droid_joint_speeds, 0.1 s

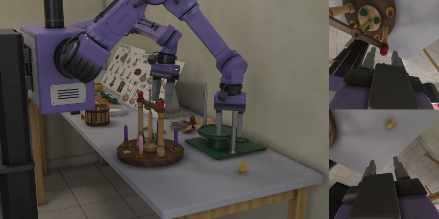R joints 145 16 -7 101 -1 -49 -44, 499 -360 171, 0 0 -100, 79 -62 0, 52. L joints 107 0 81 87 -34 -95 133, 375 -125 236, -16 -6 -98, 37 -93 0, 48. Torso joints 756. Base. Camera -245 -1464 591, 41 87 -26, 90 -43 0

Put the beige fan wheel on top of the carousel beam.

[0.01, 0.00, 0.00, 0.00, 0.01, -0.02, 0.01, 0.45, 0.15, 0.28, 0.02, 0.01, 0.11, -0.30, -0.18, 0.49, -0.006, 0.000, 0.000, 0.00]
